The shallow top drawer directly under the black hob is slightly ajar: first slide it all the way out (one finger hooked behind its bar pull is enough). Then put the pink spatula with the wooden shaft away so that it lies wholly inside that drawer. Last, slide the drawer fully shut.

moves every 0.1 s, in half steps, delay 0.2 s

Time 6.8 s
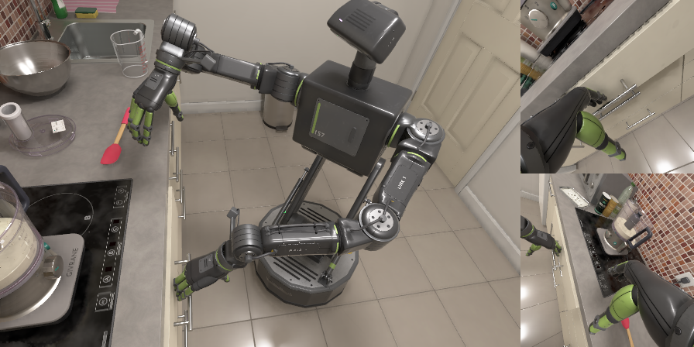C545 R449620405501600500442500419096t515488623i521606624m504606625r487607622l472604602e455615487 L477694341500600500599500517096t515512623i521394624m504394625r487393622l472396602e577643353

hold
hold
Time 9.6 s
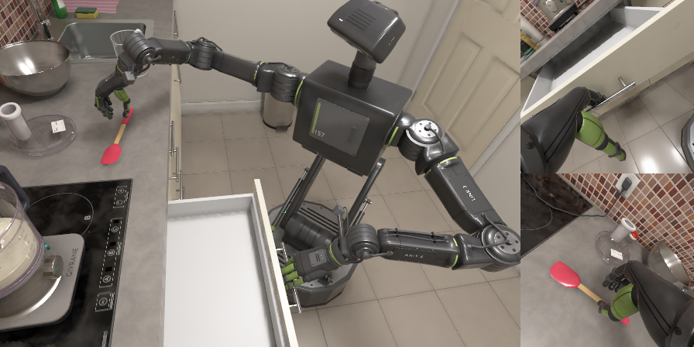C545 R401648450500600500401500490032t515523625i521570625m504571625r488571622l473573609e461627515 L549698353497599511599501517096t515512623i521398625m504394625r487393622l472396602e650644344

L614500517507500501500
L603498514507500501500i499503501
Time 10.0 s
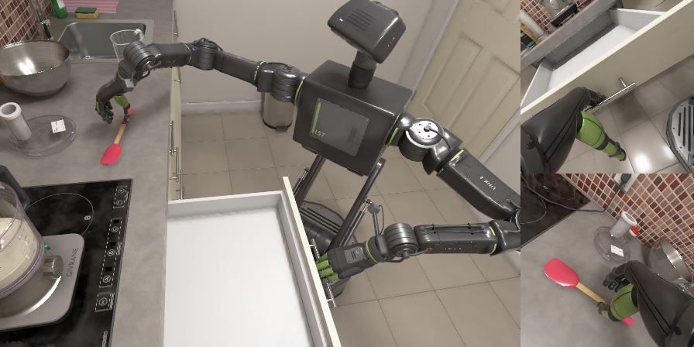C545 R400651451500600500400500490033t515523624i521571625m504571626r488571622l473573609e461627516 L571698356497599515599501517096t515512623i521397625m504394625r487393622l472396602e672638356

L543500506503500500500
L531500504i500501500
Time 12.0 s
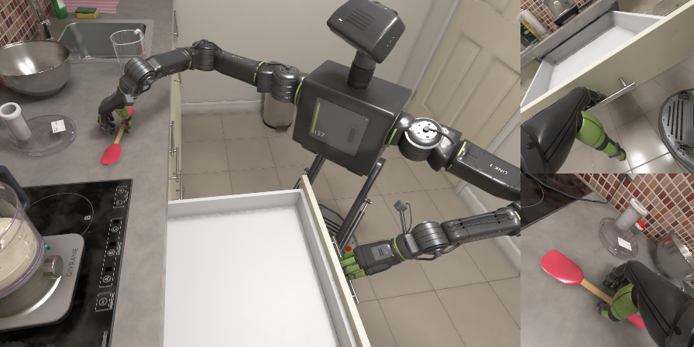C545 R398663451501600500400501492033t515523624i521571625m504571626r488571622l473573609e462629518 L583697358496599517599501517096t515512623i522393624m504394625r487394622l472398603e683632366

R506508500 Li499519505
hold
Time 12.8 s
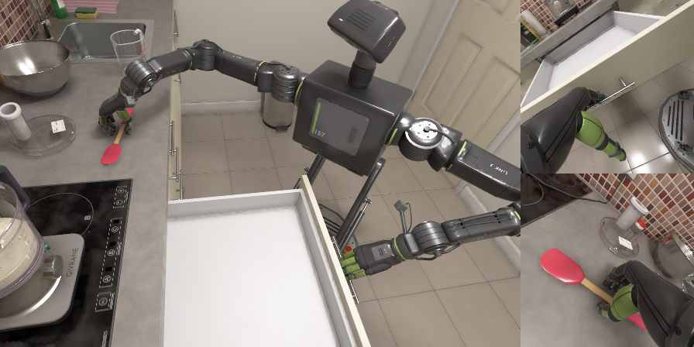C545 R398664451500600499400500491031t515523624i521570626m504569625r488569622l472571609e463629518 L584697358496599516599502517096t515512623i521393624m504394625r487394622l472396603e682632366

R506500500t500504500i500494500m500495500r500495500l500495500 Li499520505l501500500
Rt500504500i500494500m500495500r500495500l500495500
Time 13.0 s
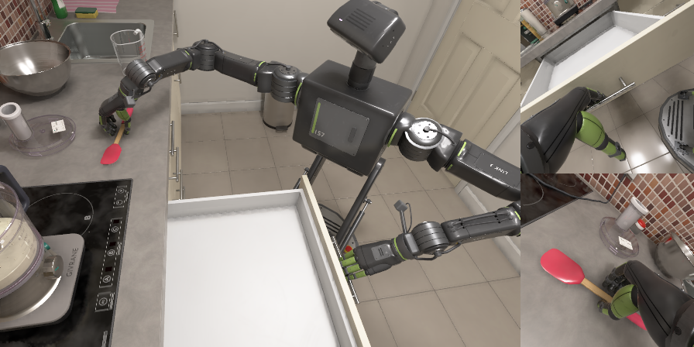C545 R398664451500600500400500492023t515527624i521567626m504565625r488565622l472567609e463629518 L583697358496599517599501517096t515512623i521394624m504394625r487394622l472395602e683632366

Rt500504500i500493500m500495500r500494500l500495500
Rt500504500i500493500m500495500r500495500l500495500
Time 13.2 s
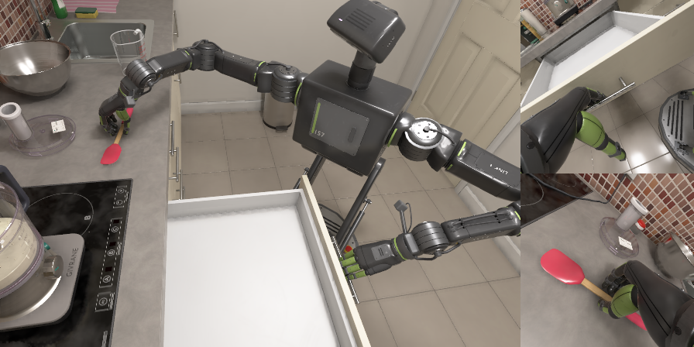C545 R398664451500600499400500492018t515530624i521564626m504561625r488562622l472564609e463629518 L583697358496599517599501517096t515512623i521394624m504394625r487394622l472395602e683632366

Rt500499500i500492499m500494500r500494500l500495500
Ri500492499m500499500r500494500l500495500
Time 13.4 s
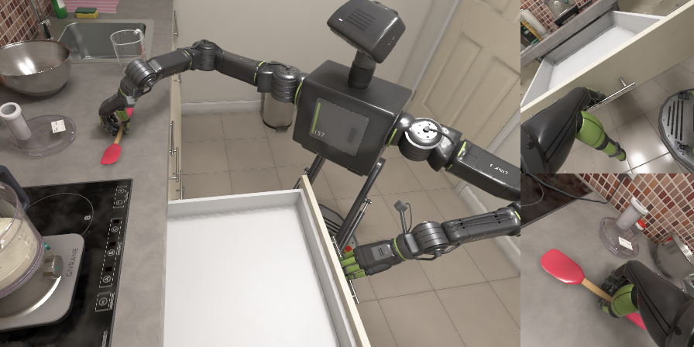C545 R398663451500600499400499492013t515531625i521561626m504559626r488558622l472561609e463629518 L583697358496599517599501517096t515512623i521394624m504394625r487394622l472396602e683632366

Rt500503499i500496499m500499499r500494500l500494500
Rt501509498i500497499m500499499 Li498520505
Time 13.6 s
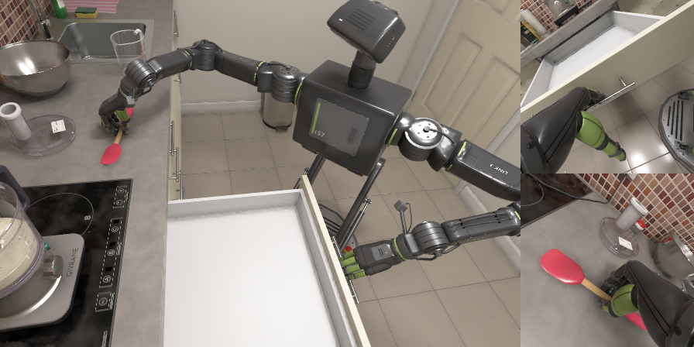C545 R398664451500600499400500492012t515530625i521558626m504557626r488556622l472558609e463629518 L583697358496599517599501517096t515512623i521394624m504394625r487394622l472396602e683632366

Rt501512497i500497498m500498499r500498499
R506494500r500497499
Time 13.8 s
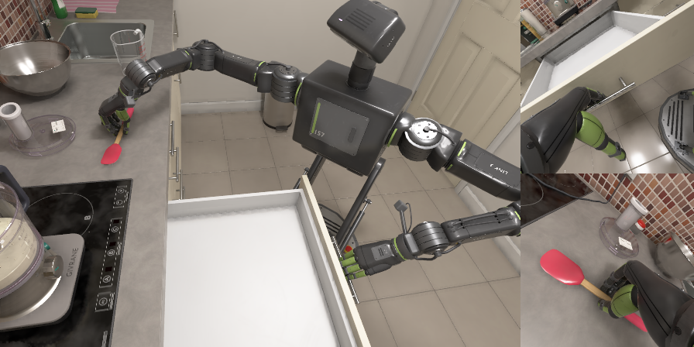C545 R398664451500600500400500492012t515529625i521557626m504557625r487554623l472555609e463629518 L583697358496599517599501517096t515512623i521394624m504394625r487394622l472396602e683632366

R506482500t501509498 Li499521505
R508464497
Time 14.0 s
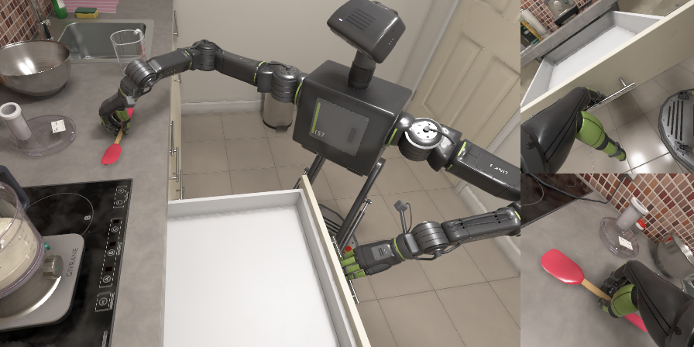C545 R398664451500600500400500491011t515531624i521557626m504557625r487554623l472553609e463629518 L583697358496598517599501517096t515512623i521394624m504394625r487394622l472396602e683632366

R514446491500498500500t500508498i499494498m500498499
R528440474500496500500
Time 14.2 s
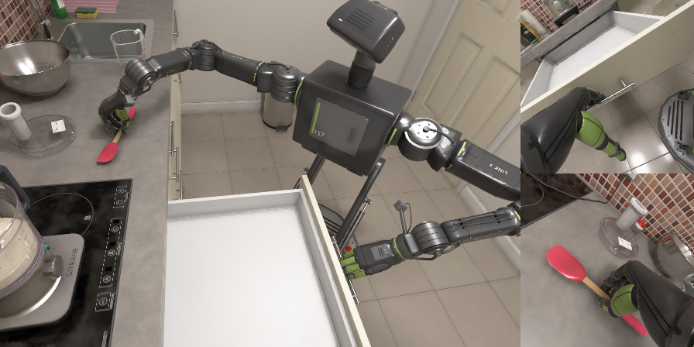C545 R398662451500600500400500492010t516532624i521558626m504557625r487553622l472553609e462629518 L583697358496599517599501517096t515512623i521394624m504394625r487394622l472396602e683632366

R548448452500492500500
R567464434501490501500 Li499521505
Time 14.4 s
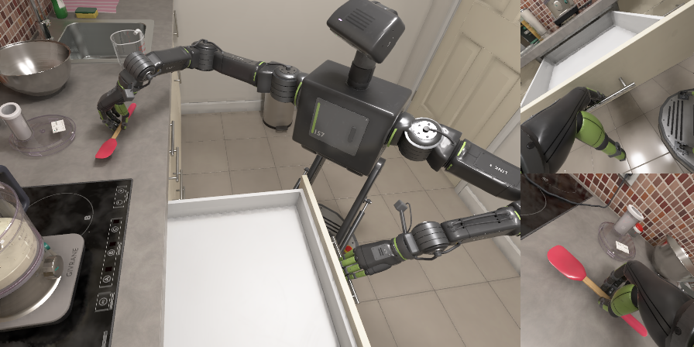C545 R401655449501600500400501490010t516532624i521558626m504556625r487552622l472553609e461628515 L583697358496599517599501517096t515512623i521394624m504394625r487394622l472396602e683632366

R577484427501492501500e487490464
R581498422500492500500e485490463
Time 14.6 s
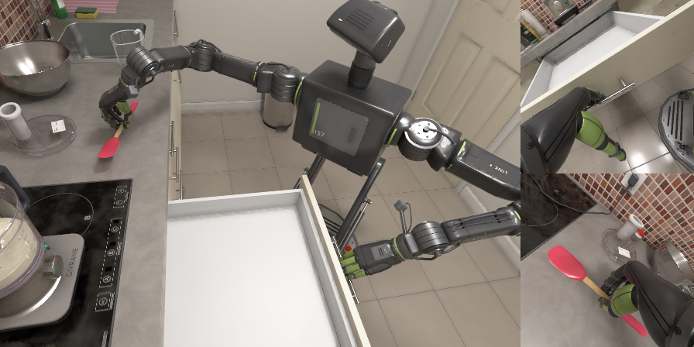C545 R407651442500600500401500486009t516532624i521558625m504556625r487552622l472553609e460627512 L583697358496599517599501517096t515512623i521394624m504394625r487394622l472396602e683632366

R581502419500492500500t498508498i500495499r501498499e484494456
R581504419500492500500e483494447 Li499522505
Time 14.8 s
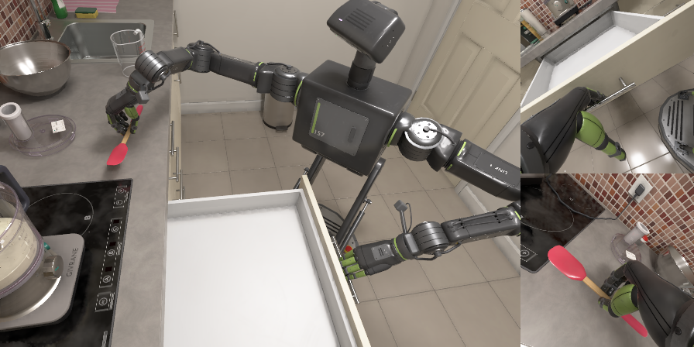C545 R413651435500600500401500485009t516532624i521558625m504556625r487552622l472553609e459627510 L583697358496599517599501517096t515512623i521394624m504394625r487394622l472396602e683632366

R581504422500492500500
R582502421499492499500
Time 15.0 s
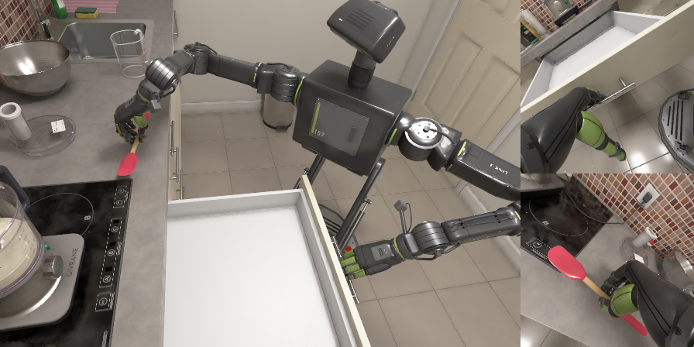C545 R423652424500600500402500481009t515532624i521558626m504556625r487552622l472553609e456626502 L583697358496599517599501517096t515512623i521394624m504394625r487394622l472396602e683632366

R581502419499492499500
R579502421500492500500
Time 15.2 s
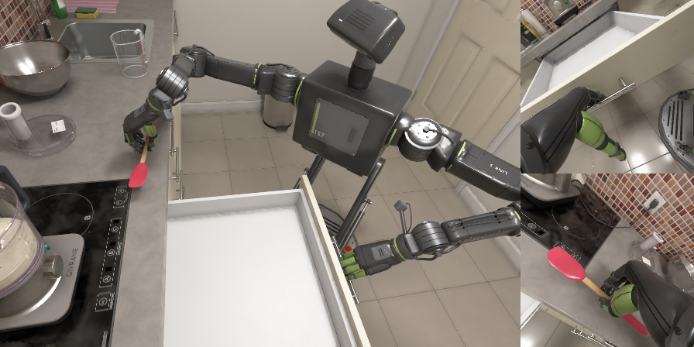C545 R430652418500600500402500479009t515532624i521558626m504556625r488552622l472553609e455625499 L583697358496598517599502517096t515512623i521394624m504394625r487394622l472396602e683632366

R581504422500492500500
R582504421500492500500
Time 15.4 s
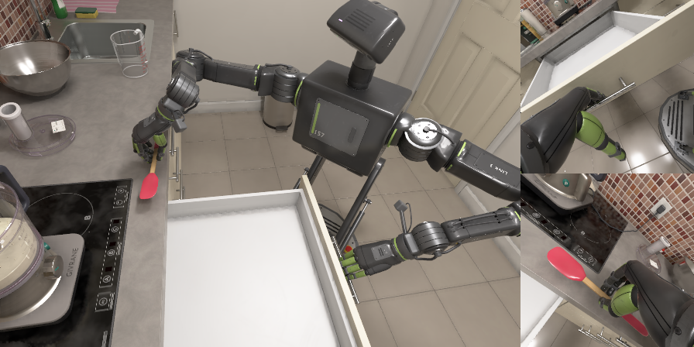C545 R438653409500600500403500476009t515532624i521558626m504556625r488552622l472553609e454625491 L583697358496599517599501517096t515512623i521394624m504394625r487394622l472396602e683632366

R582502421500492500500
R579502421500492500500e510488412
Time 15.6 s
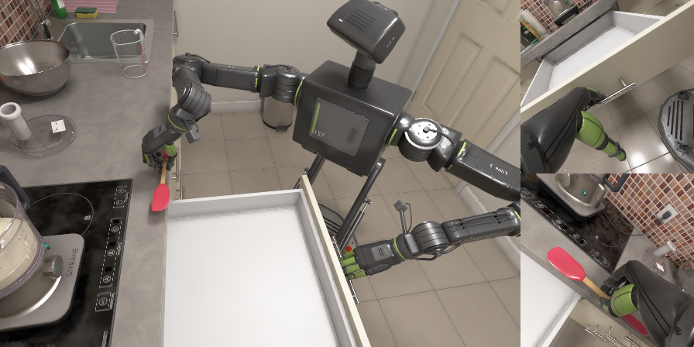C545 R446654401500600500404500473009t515533624i521557626m504556625r488552622l472553609e453624482 L583697358496598517599501517096t515512623i521394624m504394625r487394622l472396602e683632366

R579504421499490499500e518474411
R581502422499492499500e522472415
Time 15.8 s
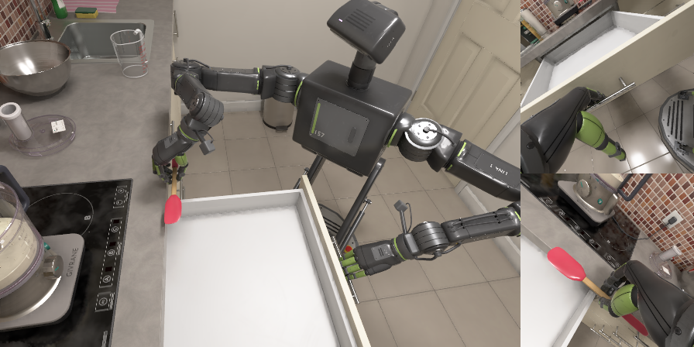C545 R455655392500600500405500470009t515533624i521557626m504556625r488552622l472553609e454624472 L583697358496599517599501517096t515512623i521394624m504394625r487394622l472396602e683632366

R582502421500492500500e531466412
R579504421500492500500e536476412
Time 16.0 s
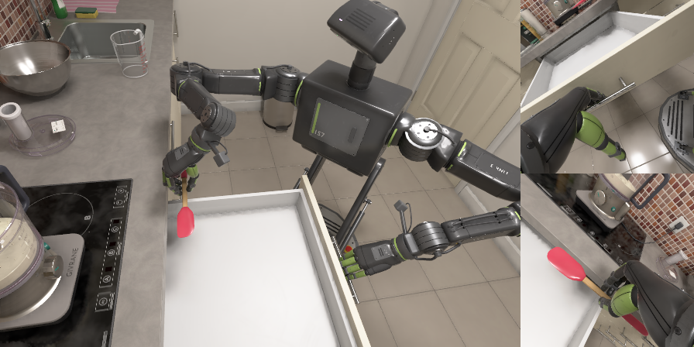C545 R463655384500600500406500467009t515533624i521557626m504556625r488552622l472553609e455621463 L583697358496599517599501517096t515512623i521394624m504394625r487394622l472396602e683632366

R578508422499490501500e541492413
R577522427499490501500e542508417
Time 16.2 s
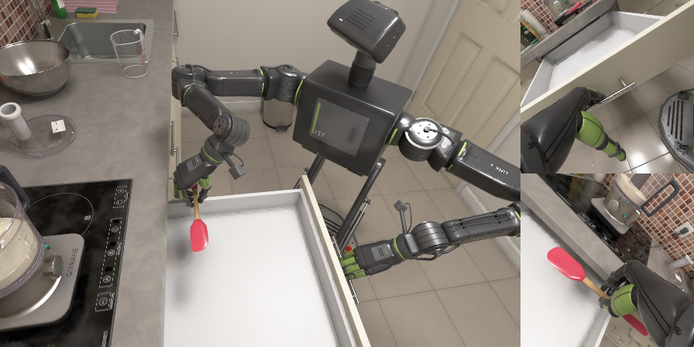C545 R471656375500600500407500464009t515533624i521557626m504556625r488552622l472553609e459618453 L583697358496599517599501517096t515512623i521394624m504394625r487394622l472396602e683632366

R572542433500492500500e540514429
R558564445e536530439
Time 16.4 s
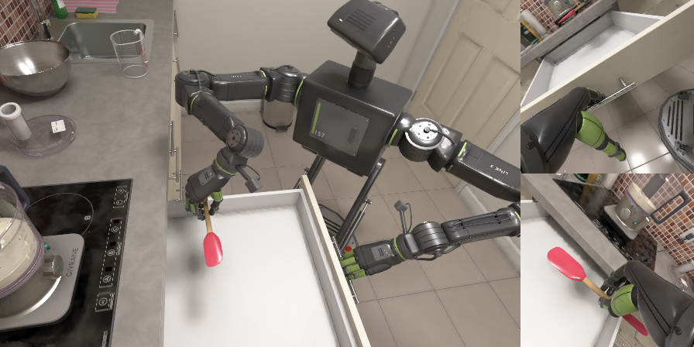C545 R479658366500600500408500461009t515533624i521557626m504556625r488552622l472553609e463617444 L583697358496599517599502517096t515512623i521394624m504394625r487394622l472396602e683632366

R546584458497498500500
R534596471
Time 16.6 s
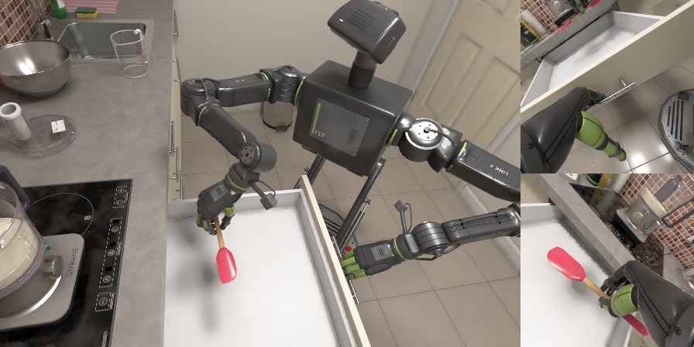C545 R486663359500600501409501459009t515533624i521557626m504556625r488552622l472553609e467618436 L584697358496599517599502517096t515512623i521394624m504394625r487394622l472396602e683632366

R522602482
R515600489500500500500
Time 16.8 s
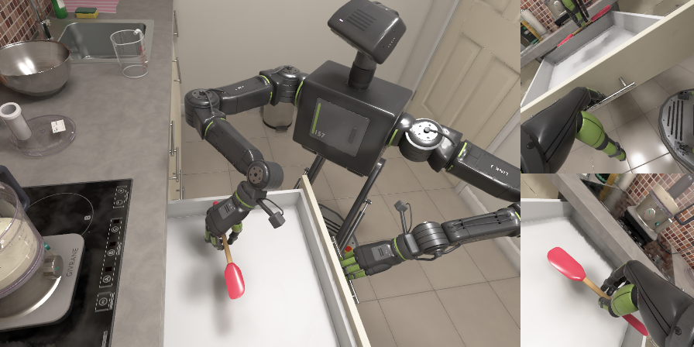C545 R490673355500600500409500458009t515533624i521557626m504556625r488552622l472553609e471623431 L583697358496598517599502517096t515512623i521394624m504394625r487394622l472396602e683632366

R512586492
R510566495
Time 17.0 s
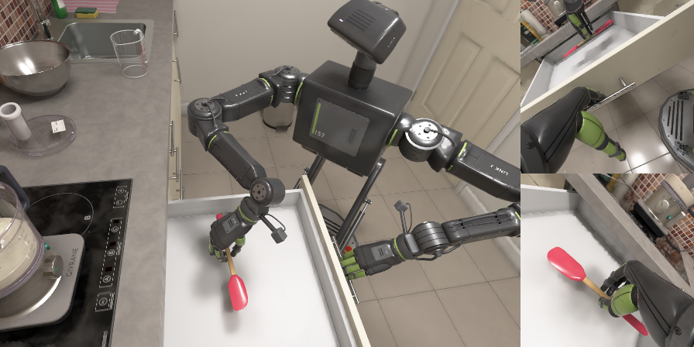C545 R492685353500600500409500458009t515533624i521557626m504556625r488552622l472553609e473628428 L583697358496599517599502517096t515512623i521394624m504394625r487394622l472396602e683632366

R507546498 Li498522505
R503530500
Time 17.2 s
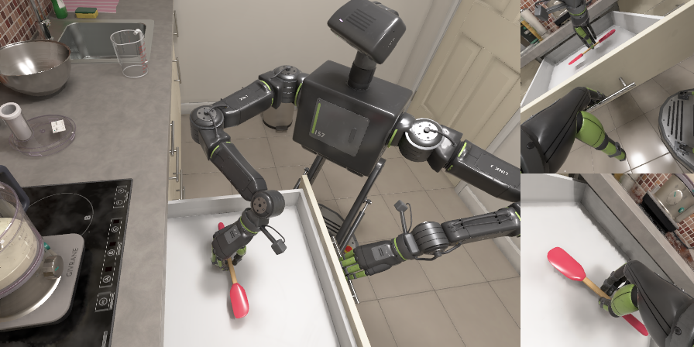C545 R493694352500600501409500458009t515533624i521557626m504556625r488552622l472553609e474633426 L583697358496598517599502517096t515512623i521394624m504394625r487394622l472396602e683632366

R504522501t498507498r500497498
R504516501
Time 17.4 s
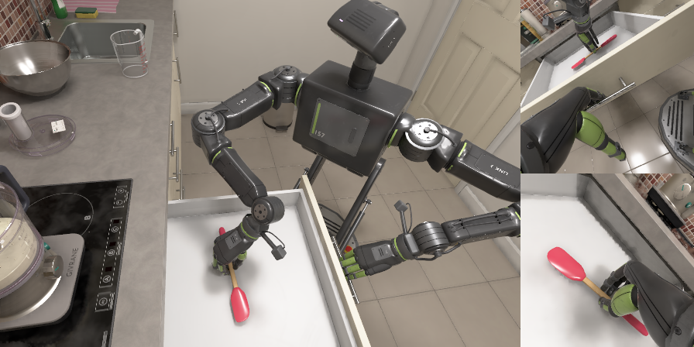C545 R493699352500600500409500458009t515533624i521557626m504556625r488552622l472553609e475636426 L583697358496598517599502517096t515512623i521394624m504394625r487394622l472396602e683632366

hold
hold
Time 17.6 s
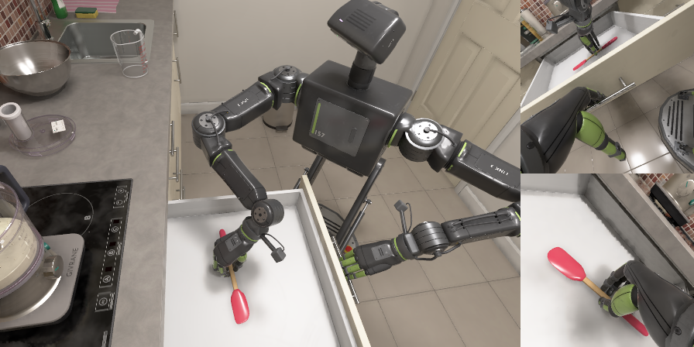C545 R493701352500600500409500458009t515532624i521557626m504556625r487551621l472553609e475638426 L583697358496599517599502517096t515512623i521394624m504394625r487394622l472396602e683632366

Rt499505499i500498499r500499500
R504502501t500502500i500499500m500499500
Rt500499500i500501500m500501500r500501500l500501500 Li499523505
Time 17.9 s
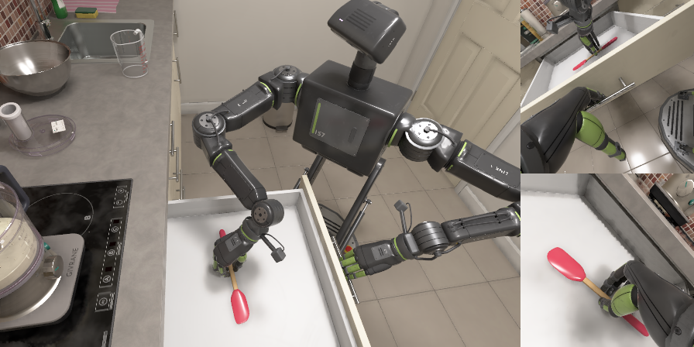C545 R493701352500600499409500458009t515532624i521557626m504555625r487551621l472553609e475638426 L583697358496599517599502517096t515512623i521394624m504394625r487394622l472396602e683632366

R503500503t500497500i500503500m500504500r500503500l500504500
R503498503t500495500i500506500m500506500r500504500l500506500
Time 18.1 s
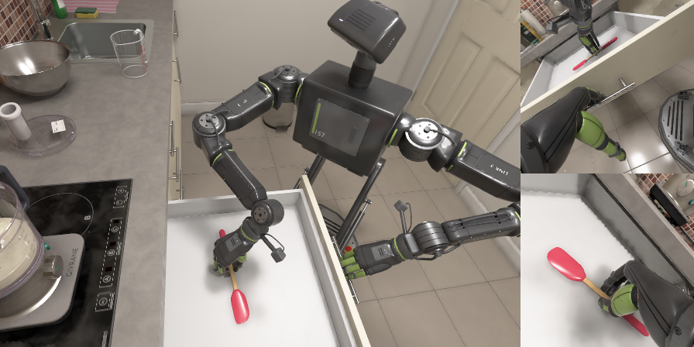C545 R493701352500600500409500458010t515532625i521557626m504555625r487552622l472553609e475638426 L583697358496599517599502517096t515512623i521394624m504394625r487394622l472396602e683632366

R501494501t500483499i500521499m500516500r500519500l500520500
R499482501t500471499i500530499m500521501r500531500l499525501
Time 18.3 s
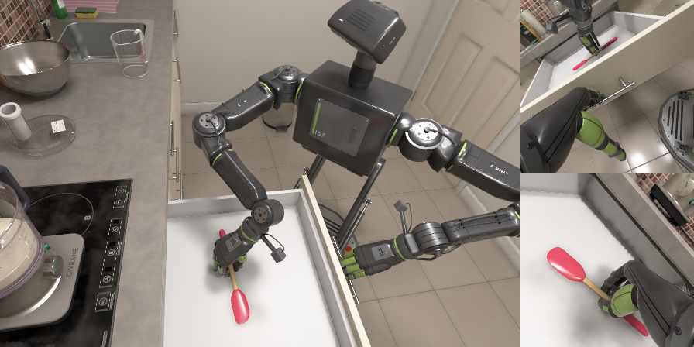C545 R493701352500600500409500458012t515530624i521558625m504558625r487553622l472555609e475638426 L583697358496598517599502517096t515512623i521394624m504394625r487394622l472396602e683632366

R496466502t500480499
R496444507t500492500i500510500m500514500l501514499
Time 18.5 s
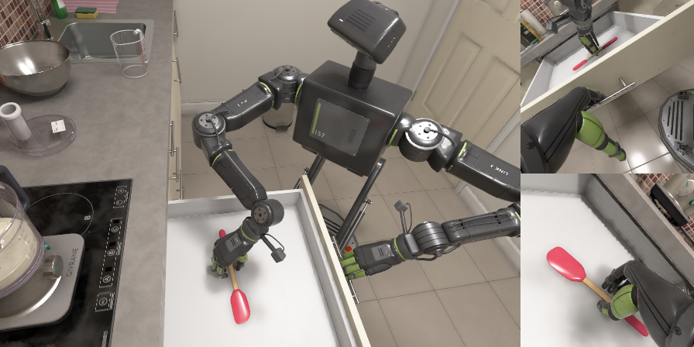C545 R493700352500600500409500458032t515521624i521570625m504567625r487563622l472566610e475638426 L583697358496598517599502517096t515512623i521394624m504394625r487394622l472396602e683632366

R499424513t500502501i500500501l501508499
R498408517t500503501i500497501l501505499 Li499522505
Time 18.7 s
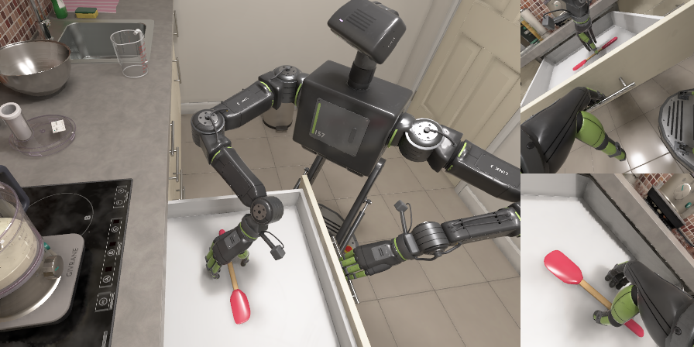C545 R492696352500600500409500458062t515506624i521587625m504579626r487583622l471581610e475636426 L583697358496598517599502517096t515512623i521394624m504394625r487394622l472396602e683632366

R500400518t500502500
R496396523 Li499522505
